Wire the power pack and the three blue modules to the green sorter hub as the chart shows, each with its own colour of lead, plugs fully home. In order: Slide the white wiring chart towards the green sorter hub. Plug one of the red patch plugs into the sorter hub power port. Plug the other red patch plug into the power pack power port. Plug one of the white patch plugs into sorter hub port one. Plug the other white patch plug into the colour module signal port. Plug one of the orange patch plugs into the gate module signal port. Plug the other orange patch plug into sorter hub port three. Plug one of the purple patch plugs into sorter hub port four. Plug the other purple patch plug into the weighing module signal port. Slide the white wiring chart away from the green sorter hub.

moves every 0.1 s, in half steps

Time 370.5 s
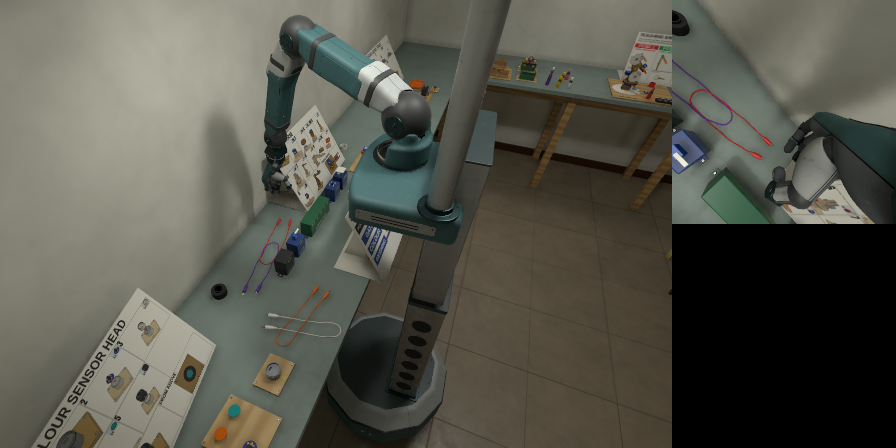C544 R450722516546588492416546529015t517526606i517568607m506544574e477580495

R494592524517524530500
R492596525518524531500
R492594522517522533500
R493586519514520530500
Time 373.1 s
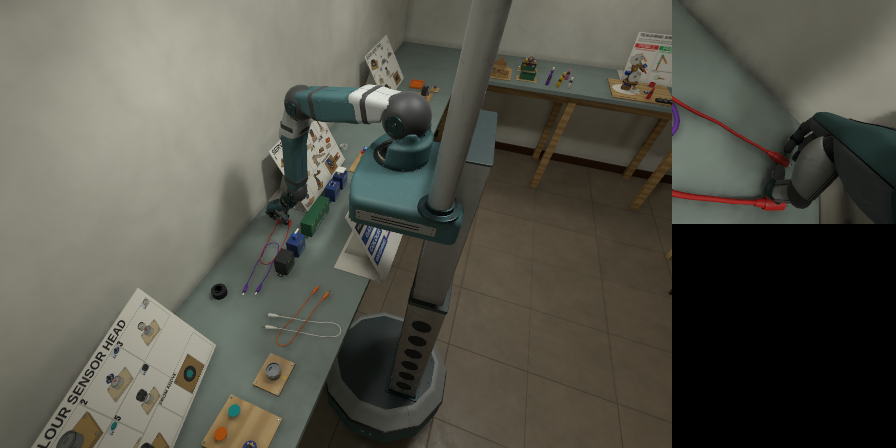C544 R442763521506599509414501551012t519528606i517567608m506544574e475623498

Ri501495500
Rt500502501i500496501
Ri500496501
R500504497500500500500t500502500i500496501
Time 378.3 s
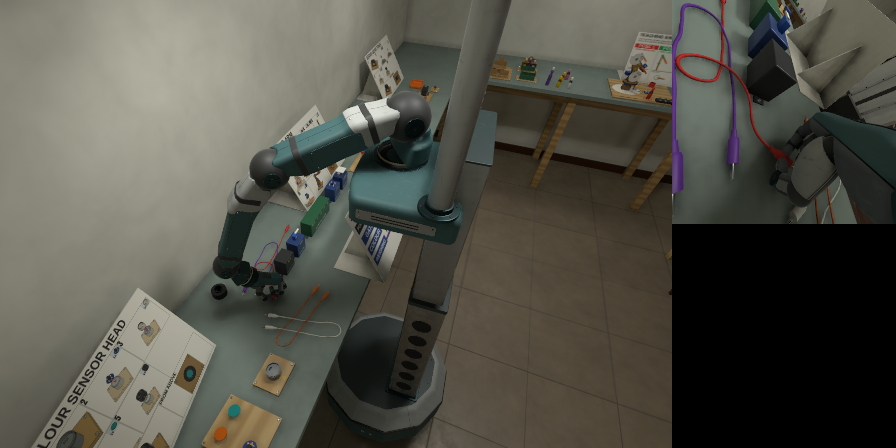C544 R448762426509598482589500545000t518537605i519557607m506545563e461632428

R502510493
hold
hold
hold
hold
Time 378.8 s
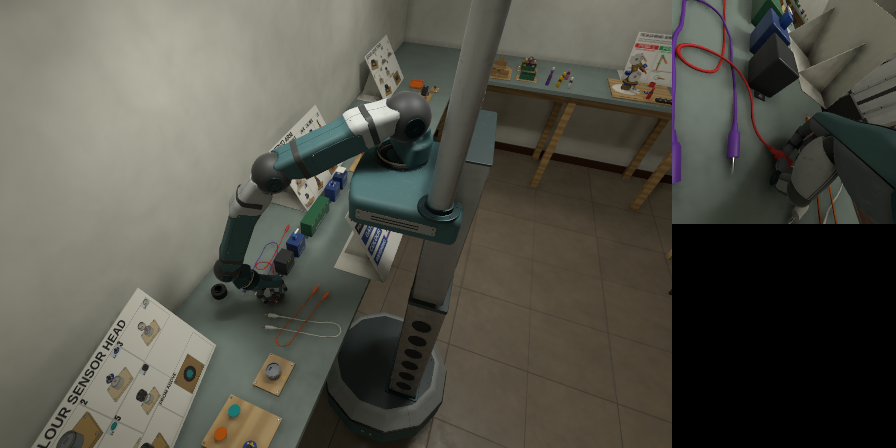C544 R448763425509598482589500546000t518537605i519557607m506545563e462633427

Rt501509496i503488492
Rt500501500i500499500
Rt500498500i500502500
Rt500496500i500504500
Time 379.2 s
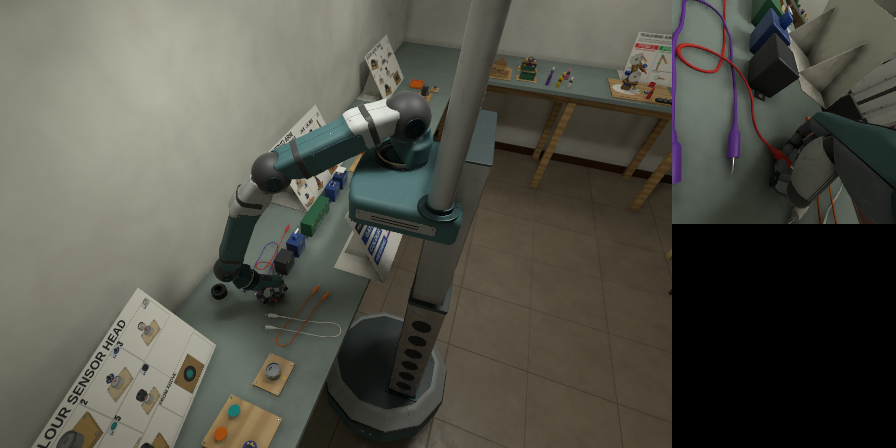C544 R448763425509598482589500546002t518535605i518559608m506545563e462633427

Rt499491500i499510499m500499503
Rt499490500i499510499m500499506
Rt499494501i499506500m500500506
Rt500499501m500500506
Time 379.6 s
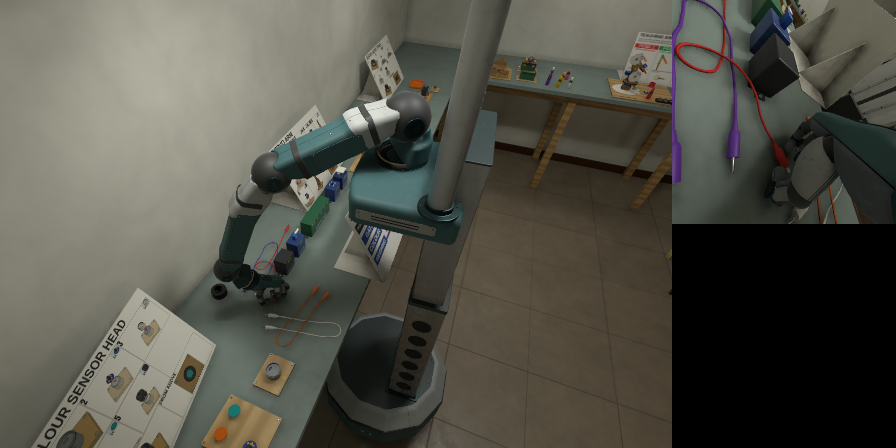C544 R448763425509598482589500546015t517526606i517568607m506544569e462633427

R500486500m500500505
R500464500i500499500
R500450500m500500502
R500448500
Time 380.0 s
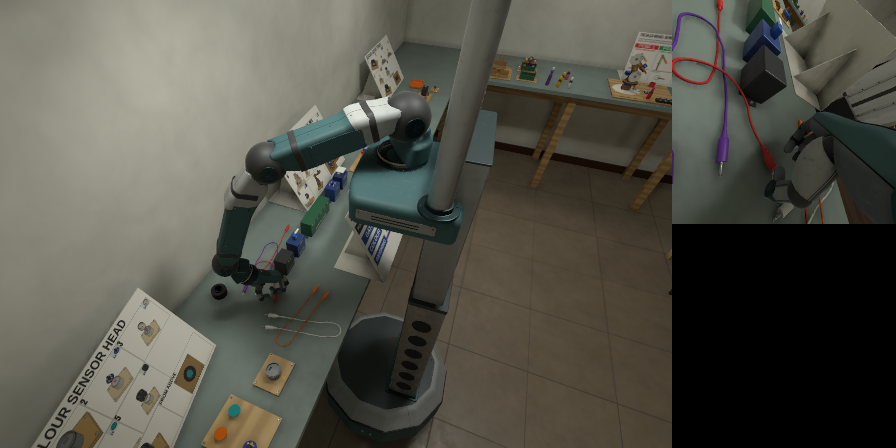C544 R448755425509598482589500546014t518527606i517568608m506544573e460626427

R500462500m500500501
R500482500
hold
hold
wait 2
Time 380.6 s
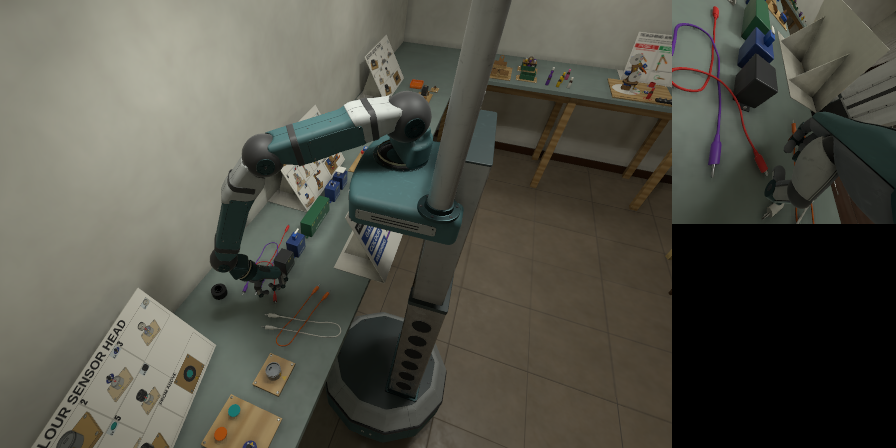C544 R448752425509598482589500546014t518527606i517568608m506544574e459620426

hold
hold
R501498502493492504500
R503496503482482510500
R501494504473472515500
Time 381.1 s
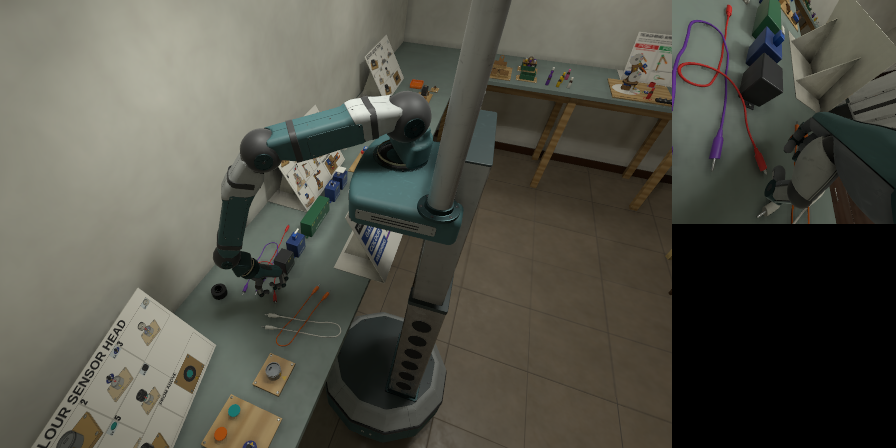C544 R449751425507596475584508554014t518527606i517568608m506544574e458617427

R501492507467462520500
R501492507464454525500
R501494507466448528500
R502494506469446528500
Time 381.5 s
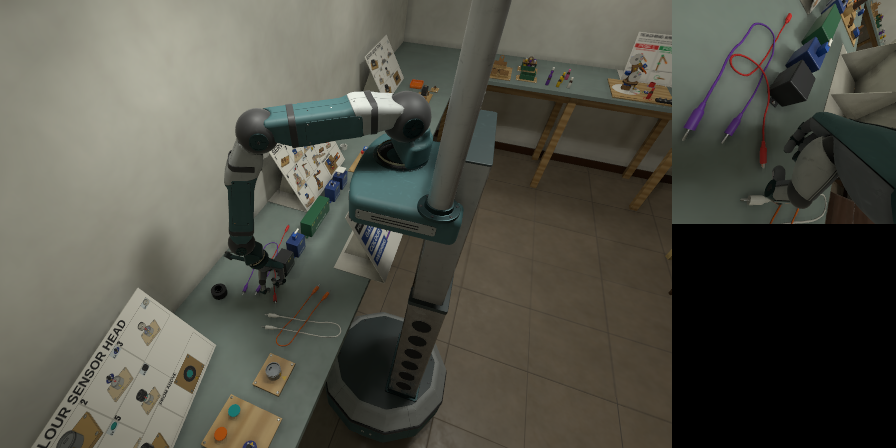C544 R449750426503588452557538573014t518527606i517568608m506544574e457607431

R501494507473444530500
R501496507477444532500
R499498506483442533500
R499500506487440534500
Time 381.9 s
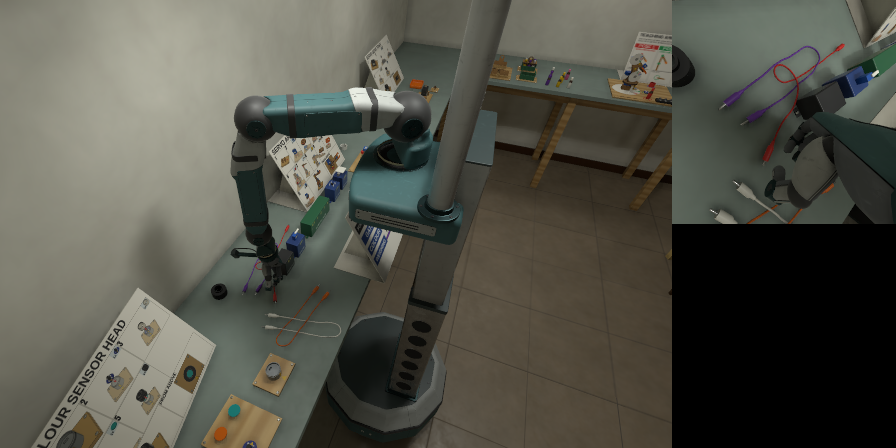C544 R449749427506581441512558581014t518527606i517568608m506544574e456602435

R499500506490440535500
R499502508495440535500
R498502507500440534500
R499502506505438535500
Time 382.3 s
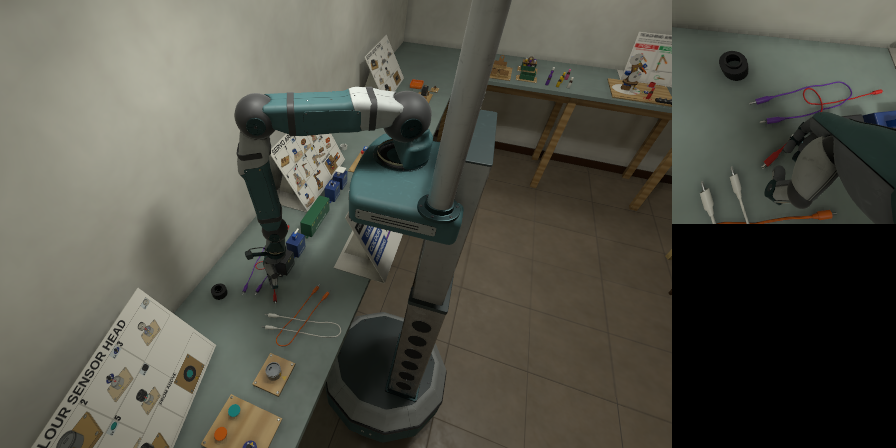C544 R449749428512582443462557573014t518527606i517568608m506544574e456602438

R499504506510438536500
R501506507512440537500
R501506507517440536500
R501508507521440537500
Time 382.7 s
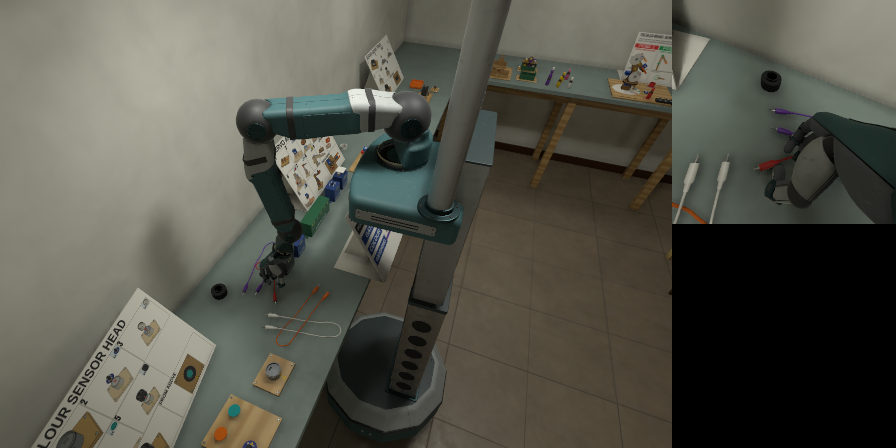C544 R448751431512590459421534551014t518527606i517568608m506544574e456606440

R499508506524442538500
R503510503525448534500
R503510503526454531500
R503506503521466525500
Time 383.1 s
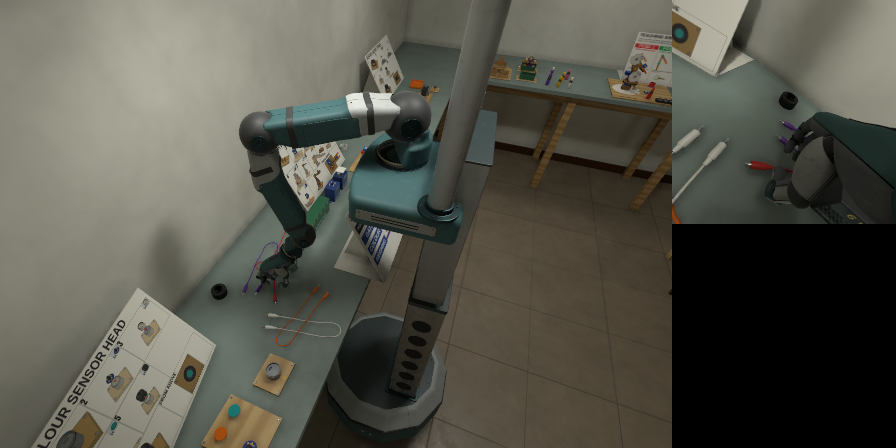C544 R448753432501598479402506521014t518527606i517567608m506544574e456614439

R501504502514478517500
R501504502506490508500
R500502500
hold
hold
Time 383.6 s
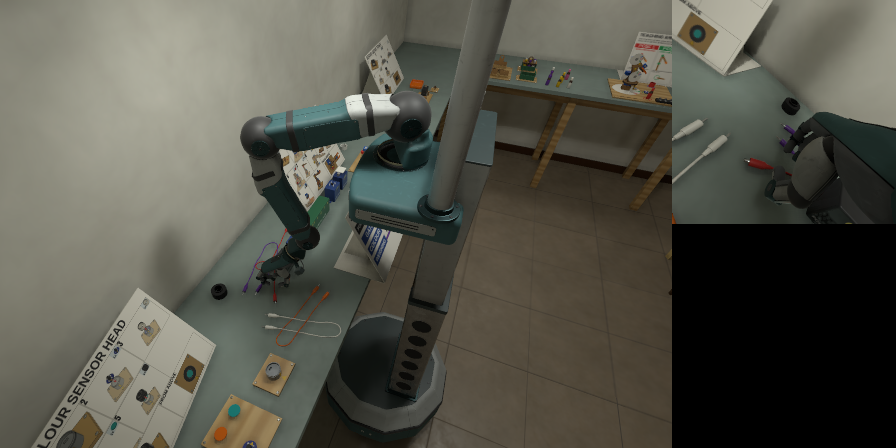C544 R448753433498599484401500514014t518527606i517567608m506544574e456616439

hold
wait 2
R501512489500496500500
R502528477500492500500
R501538473500492500500
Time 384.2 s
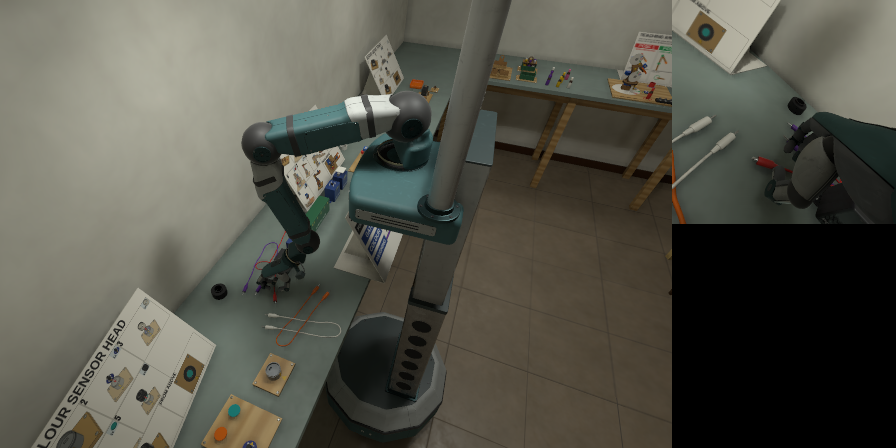C544 R448757430498599484401500511014t518527606i517567608m506544574e457619437

R501540476500494500500
R501536486500496500500
R501528494
R500514500
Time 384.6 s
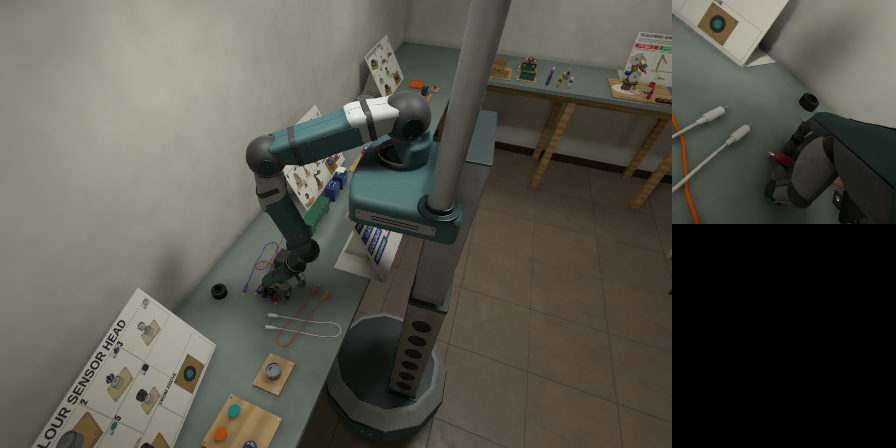C544 R448764427499599484400500509014t518527606i517568608m506544574e458626434

hold
R500500500
hold
Rt500505500i501495500
hold
Ri500495500
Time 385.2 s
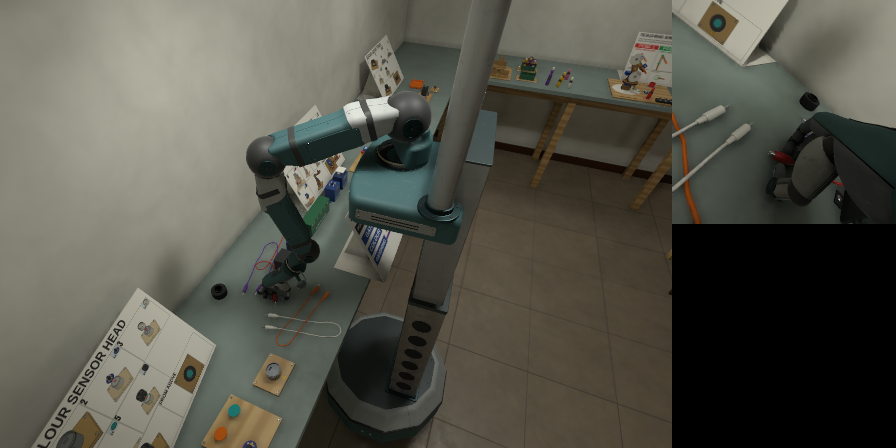C544 R449764427499599484400500509008t518531606i518563608m506544574e458627434

Ri500495500
Rt500501500i500495500
Rt500502500i501495500
Rt500503500i501495500
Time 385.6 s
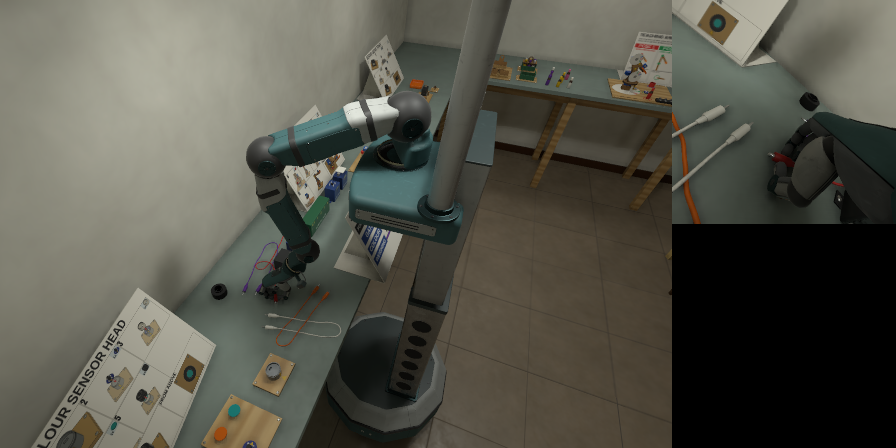C544 R448764427499599484400500509003t518533606i518558608m506544574e458627434

Rt500503500i501495500
Rt500503498i500496498
Rt501511493i502489492m500500497
Rt503519488i504483487
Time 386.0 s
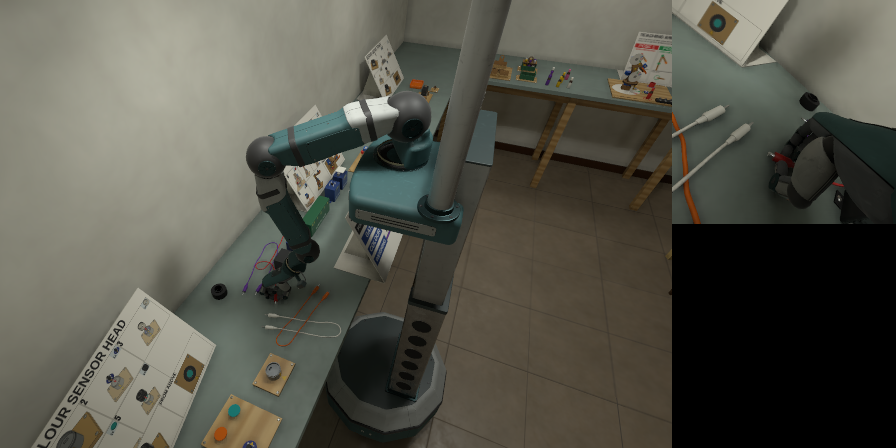C544 R448764427499599484400500509000t518535605i519556607m506544572e458627434

Rt503520487i504482486m500500497
Rt502521488i504480487m500500497
Rm500500497
Rm500500497
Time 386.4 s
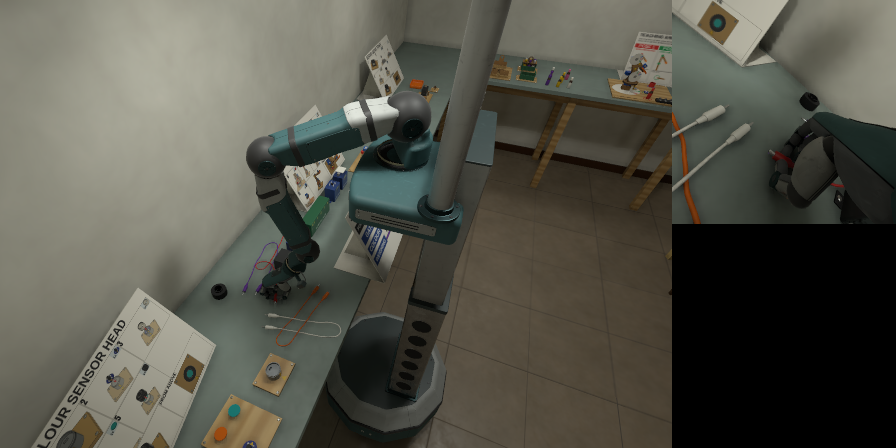C544 R448764427499599484400500509000t518536606i519555608m507544569e458627434

Rt502521487i504480486m500500497
hold
R500498500i504480485m500500497
R500486500
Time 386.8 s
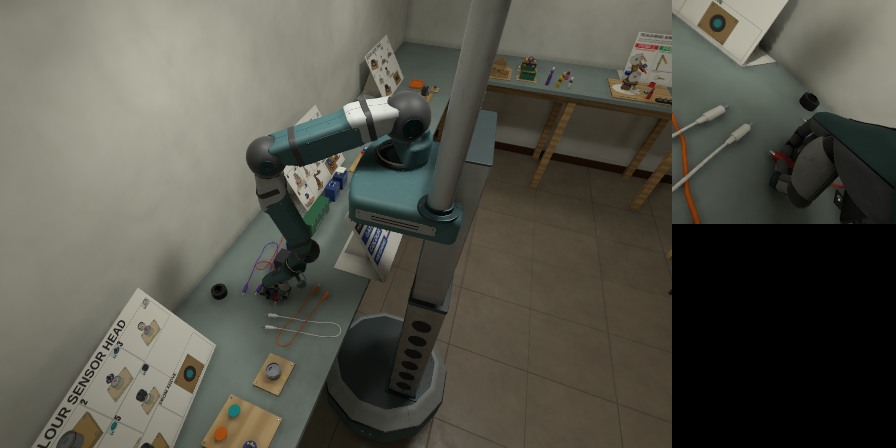C544 R449764427499599484400500509000t518536606i519555608m507544565e458627434

R500470500
R498452504500502500500m500501498
R498440510
R497428518501506494500
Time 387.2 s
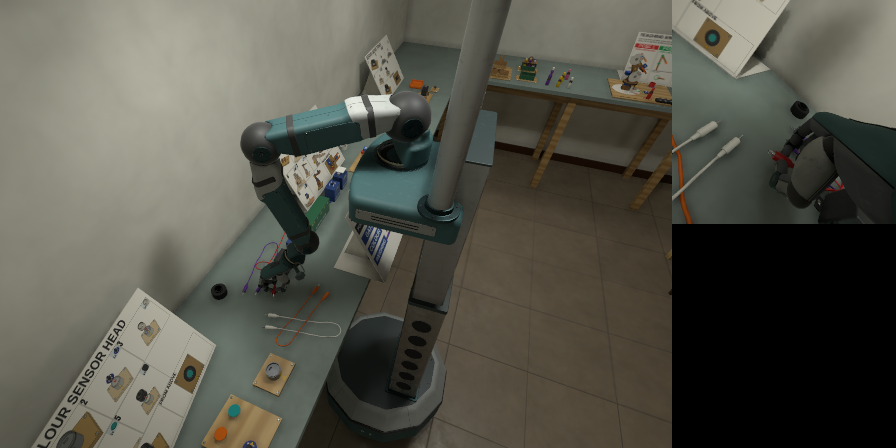C544 R448753429499599484400500510000t518536606i519555608m507545563e457618435

R493418529501510492500
R491408542501514492500
R488402551499516490500
R486394558501518489500
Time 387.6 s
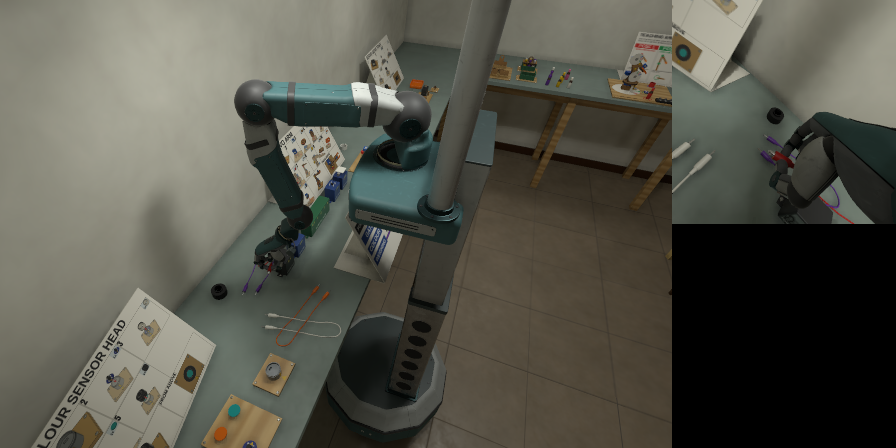C544 R446733438504599483402507521000t518536606i519555608m507545563e456596442

R487390563500518487500
R487390563500518487500
R486390564500516487500
R486388564500516487500
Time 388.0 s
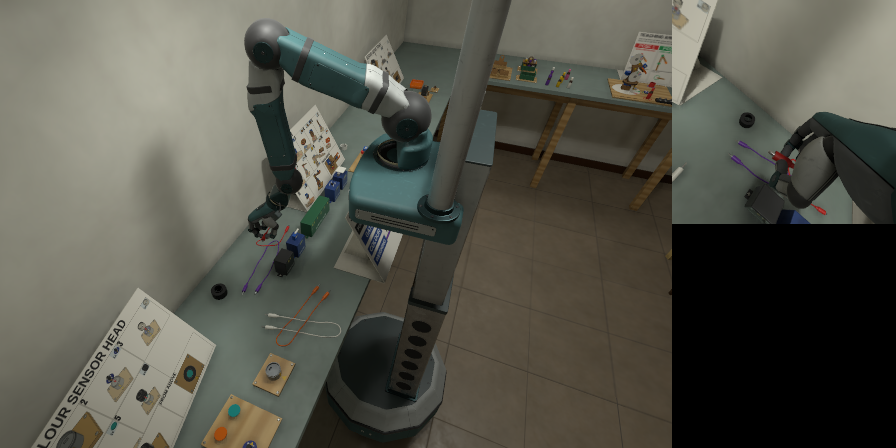C544 R444709450510598482407515533000t518536606i519555608m507545563e464569453

R486388564498516486500
R486388564498516486500
R486388564498516488500
R486388561498514488500
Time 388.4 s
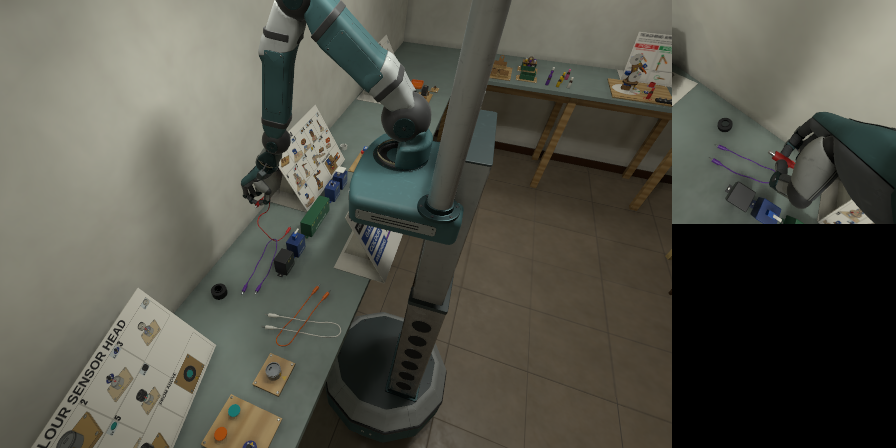C544 R441686463516597479413523543000t518536606i519555608m507545563e482546458

R488390557498512488500
R489392546498510491500
R493396535499508493500
R495398525498506494500
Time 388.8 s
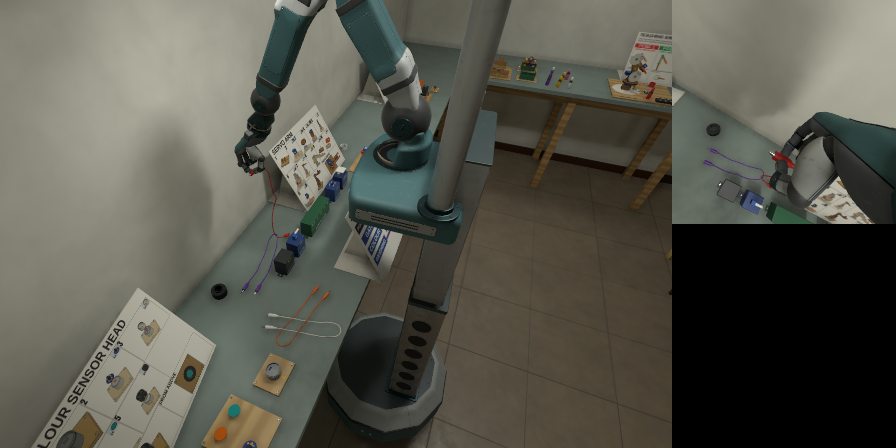C544 R439663471520595477418529549000t518536606i519555608m507545563e500533458

R496402517
R498410510
R497418505
R498430501
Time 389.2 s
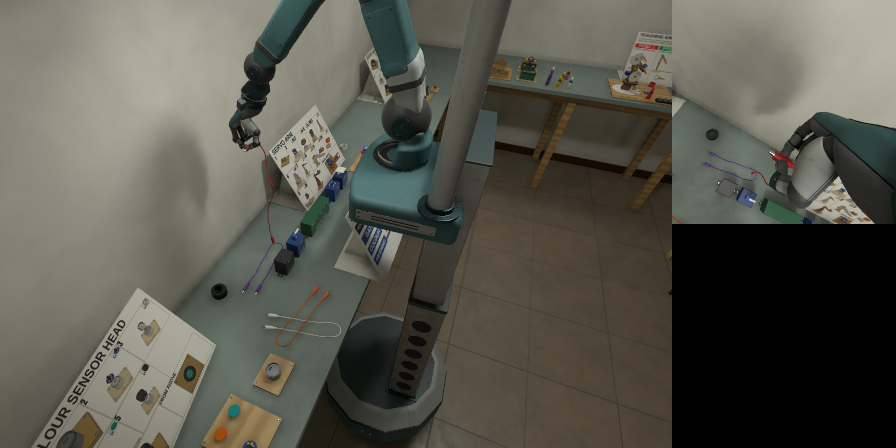C544 R439644473520595476418530550000t518536606i519555608m507545563e514526454

R500444500
R498458501
R498470501
hold
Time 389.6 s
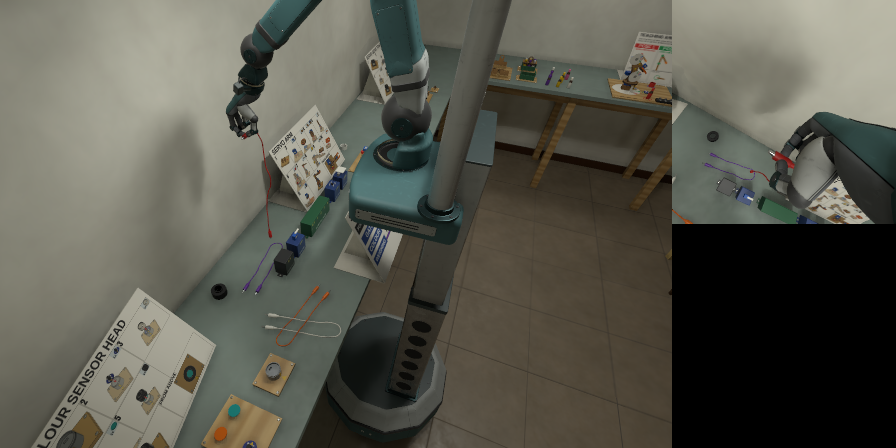C544 R439636473520595476418530550000t518536606i519555608m507545563e520524452

R500496500
hold
hold
R500500500500500500500
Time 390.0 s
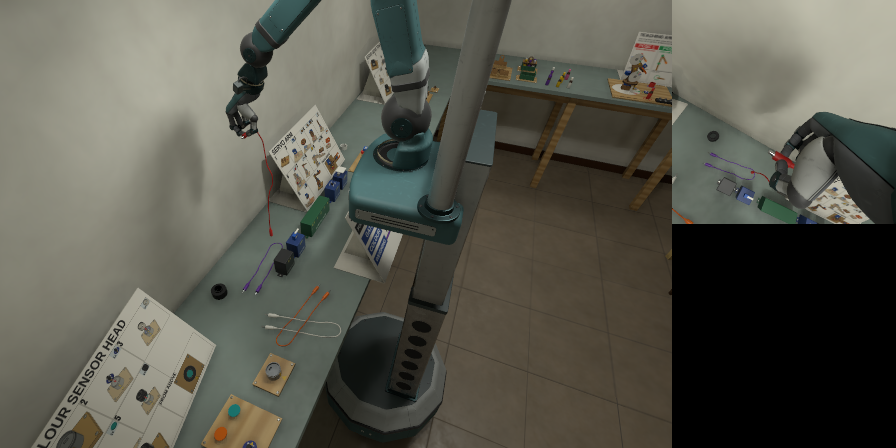C544 R439636473520595476418530550000t518536606i519555608m507545563e520524452

hold
hold
hold
hold
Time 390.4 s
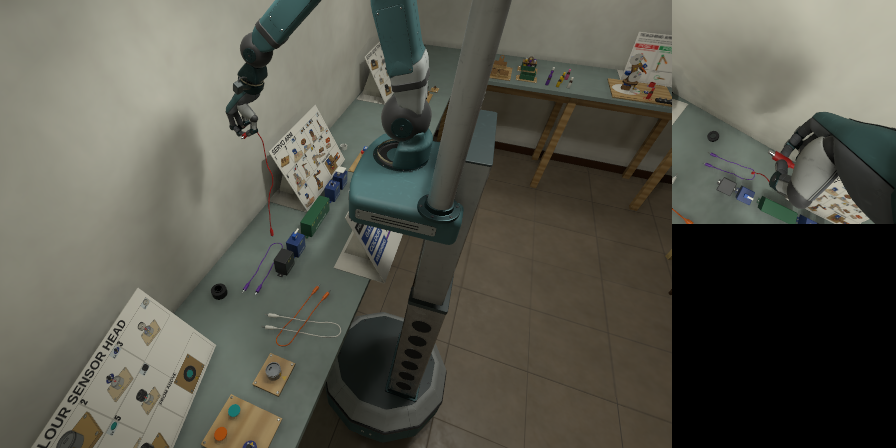C544 R439636473520595476418530550000t518536606i519555608m507545563e520524452

hold
hold
hold
hold
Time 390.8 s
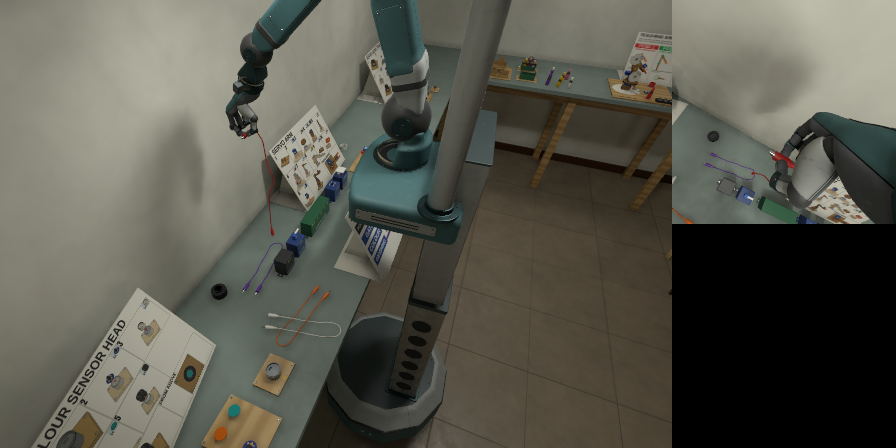C544 R439636473520595476418530550000t518536606i519555608m507545563e520524452

hold
hold
hold
hold
hold
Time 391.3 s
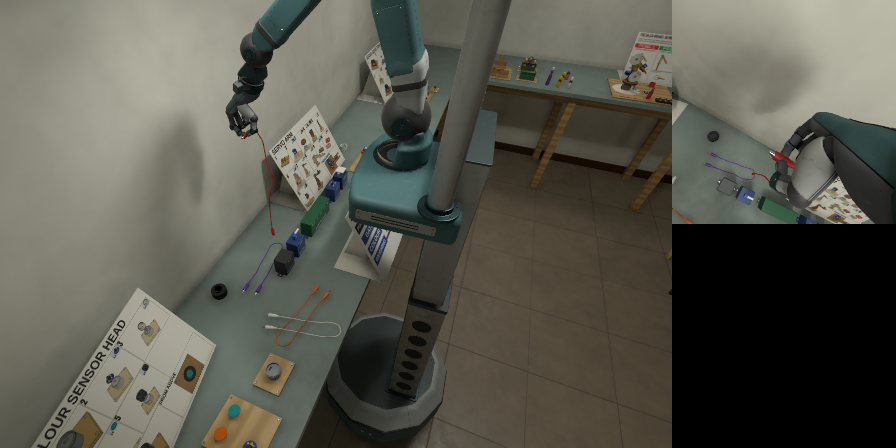C544 R439636473520595476418530550000t518536606i519555608m507545563e520524452

hold
hold
hold
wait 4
R494500490499502498500
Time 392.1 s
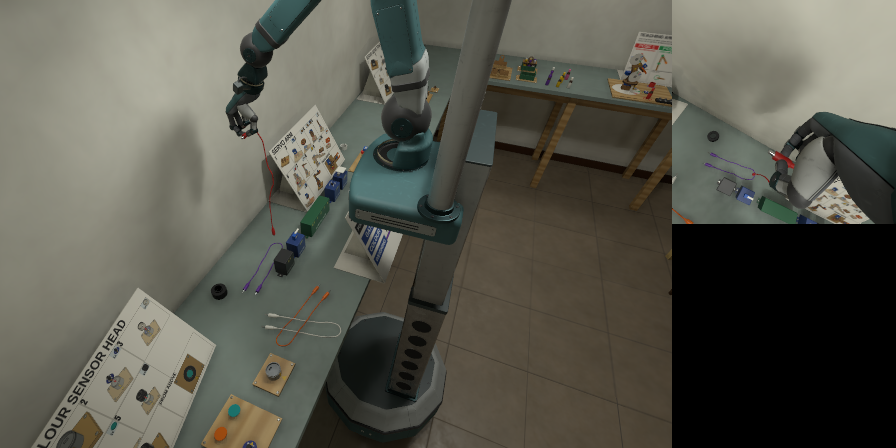C544 R439636473520595476418530550000t518536606i519555608m507545563e520524452

R485500476495502497500
R478502461493502495500
R473504449492502494500
R469504435491504492500
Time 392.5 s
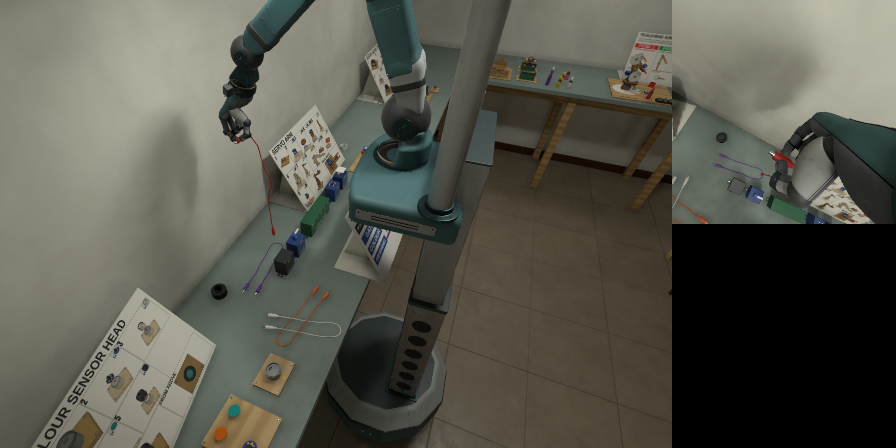C544 R435637465523593472420535550000t518536606i519555608m507545563e516525451

R470506421489506491500
R477506407488510489500
R487506397490514488500
R506508391490516488500
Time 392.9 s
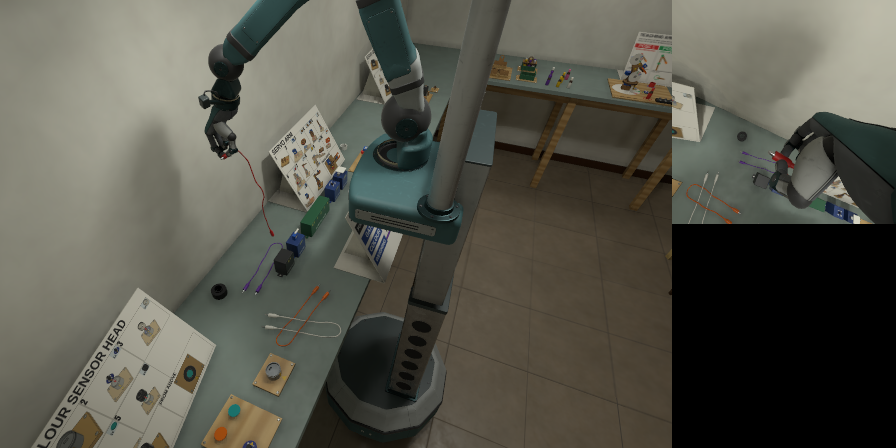C544 R430638447529589463427545552000t518536606i519555608m507545563e510527448

R521508391491518489500
R538508395494518490500
R547506403494516490500
R548506413495514491500
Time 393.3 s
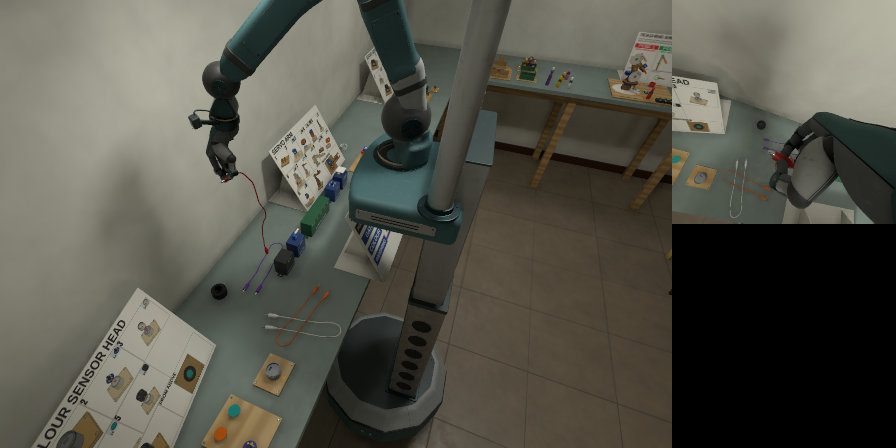C544 R437639425530584455438553558000t518536606i519555608m507545563e512526442

R544506424496512493500
R538506437498510494500
R531508450499506496500
R524520467499504496500
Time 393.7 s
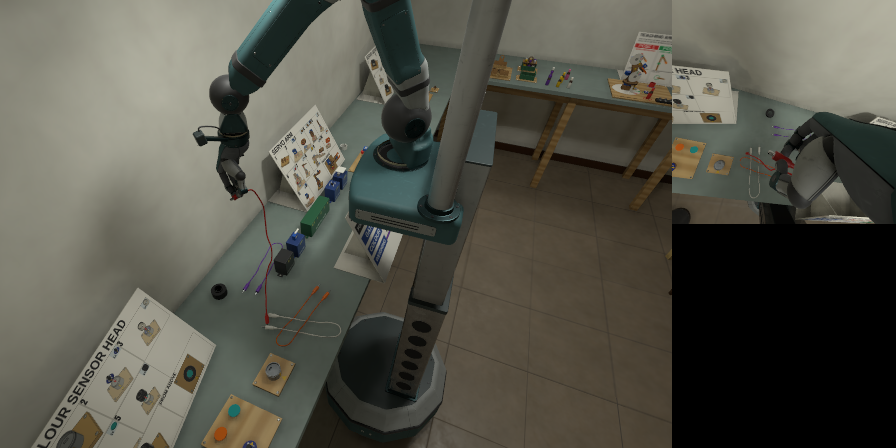C544 R445641411530582451445557561000t518536606i519555608m507545563e514526438

R517534483500506497500
R511550504500506500500
R511562522500508500500
R513570547500512500500
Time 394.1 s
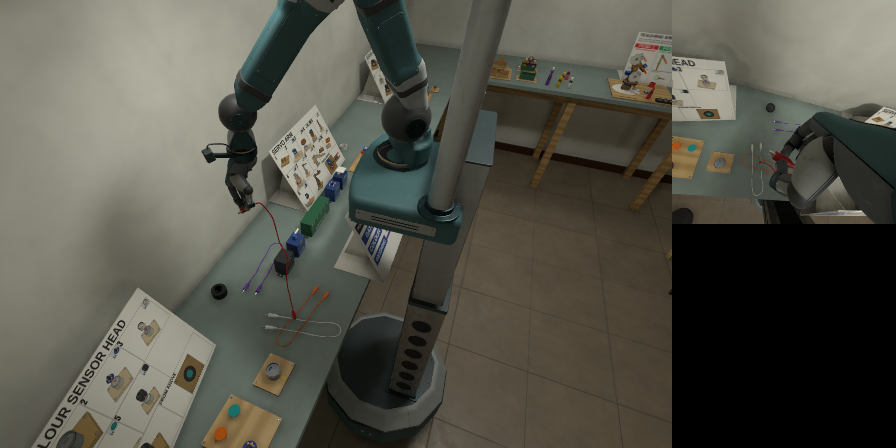C544 R448651411529581450448558563000t518536606i519555608m507545563e510528437

R517572564500516500500
R520574574500520500500
R523574577500522500500t503520487
R524576579500524500500
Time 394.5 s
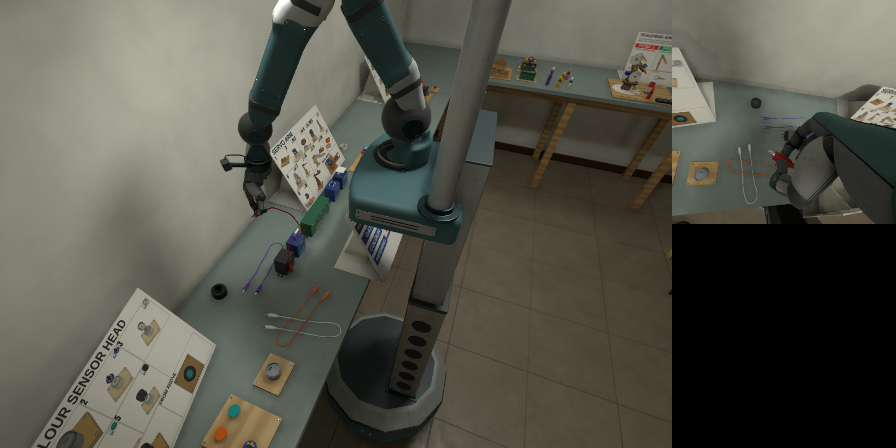C544 R452667425522581446458558570000t518536606i519555608m507545563e500532440

R524576579500524500500
R527576579501524502500
R531578581500526503500
R537582579500528500500
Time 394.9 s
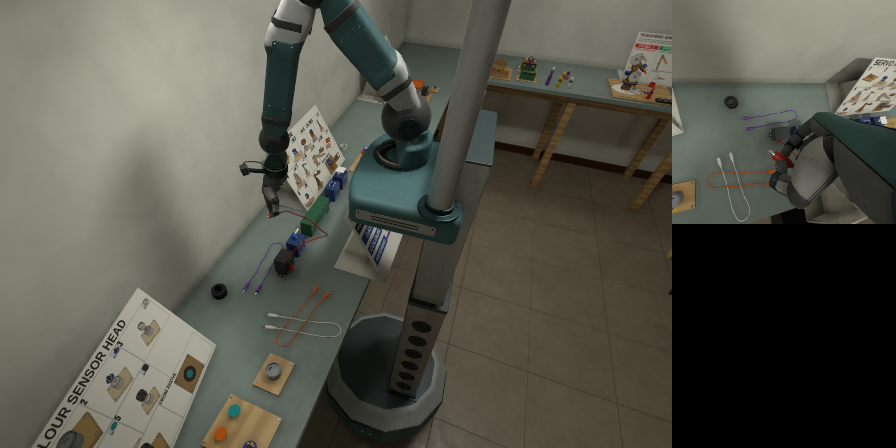C544 R457683441512581443471558576000t518536606i519555608m507545563e488539448

R541584578500528500500
R544586578501528502500
R548586577501530502500
R552586574500532500500
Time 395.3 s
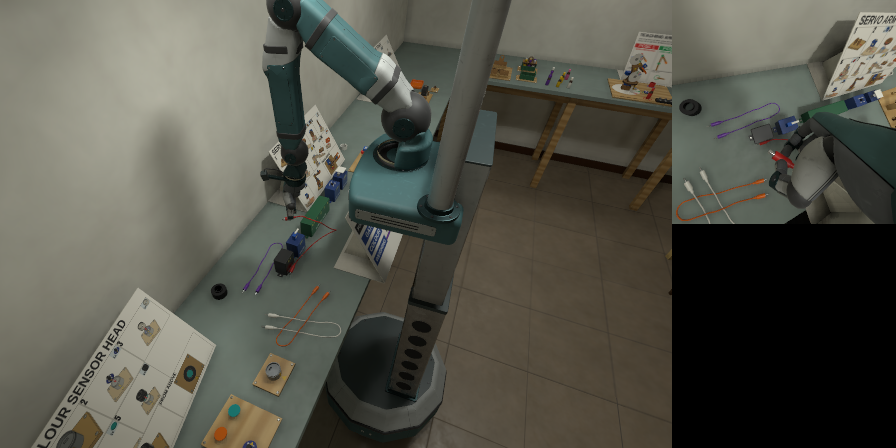C544 R466701456500581442488558581000t518536606i519555608m507545563e476554463

R554588574500532500500
R554588574501534502500
R554588574501536502500
R556590576501536502500
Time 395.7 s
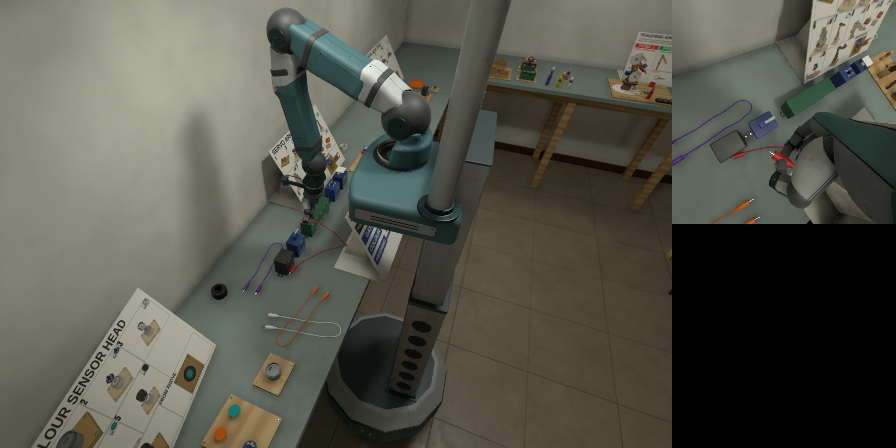C544 R476720471485581444508558581000t518536606i519555608m507545563e472574484

R558590576500538500500
R559586573500538500500
R558582569501536502500
R550572560501530502500
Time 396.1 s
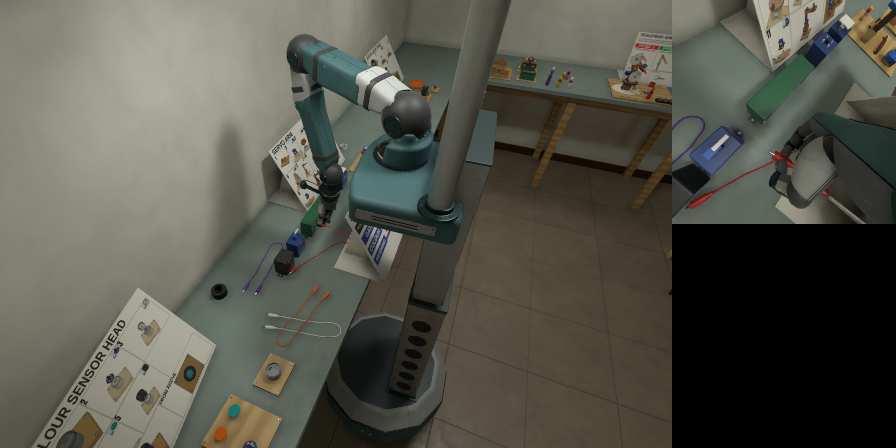C544 R487738486471581450529558576000t519536606i519555608m507545563e481594505

R541564552500526500500
R525554542500520500500
R508548532501512502500
R495536522501506502500
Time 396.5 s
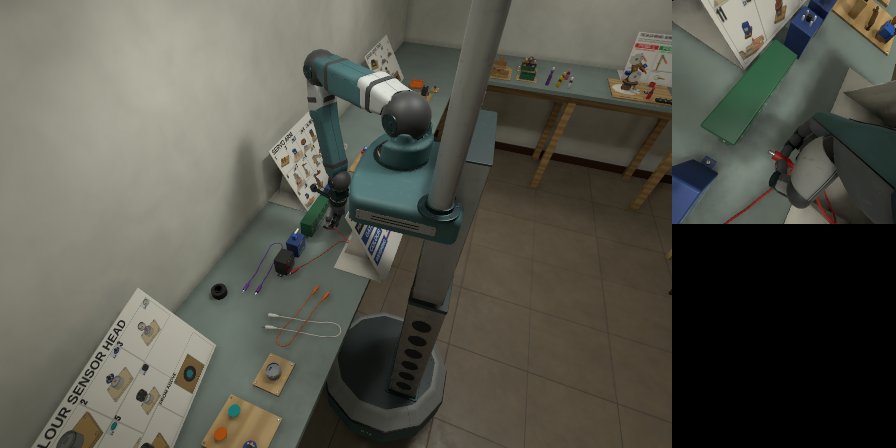C544 R492750495464581454540558571000t519536606i519555608m507545563e490606514

R489524512
R494512505
hold
hold
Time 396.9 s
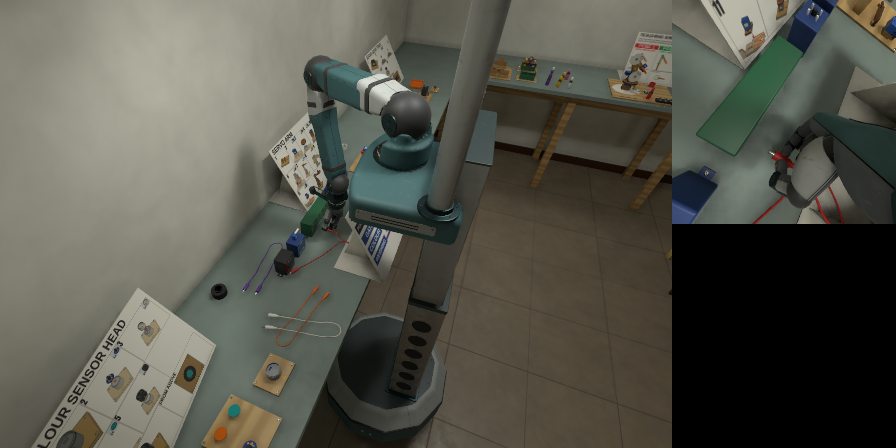C544 R491754496463581455541558571000t519536606i519555608m507545563e490609513

R500500500
hold
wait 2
R488502505
R475504511501498502500
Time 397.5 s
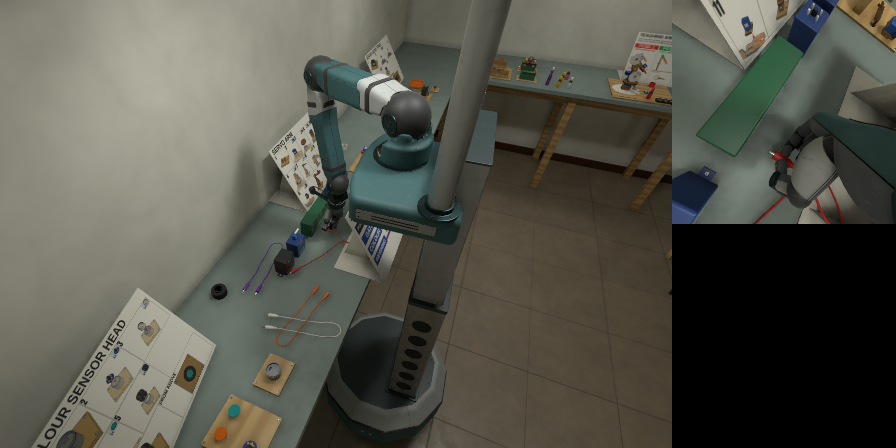C544 R490754497463581455541558571000t519536606i519555608m507545563e489609513

R471506512
R472504510501498502500
R481502508501498502500
R485500507
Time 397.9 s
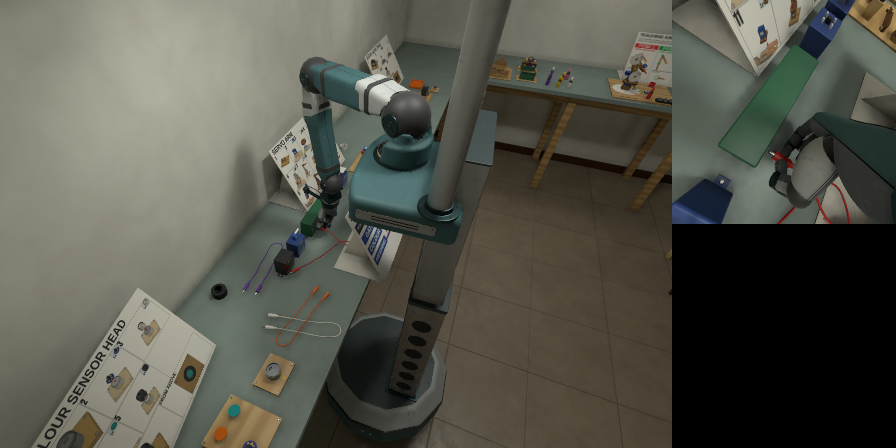C544 R484755499463581455539557572000t519536606i519555608m507545563e486609511

R490500503
R490500503t503520488i505480484
hold
hold
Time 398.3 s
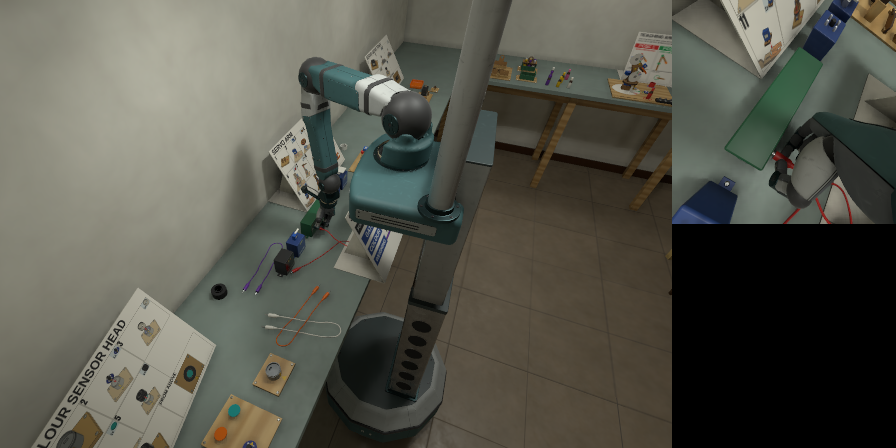C544 R483755499463581455539558572000t519536606i519555608m507545563e486609510

hold
hold
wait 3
R497500503501498502500
R497500503501496502500
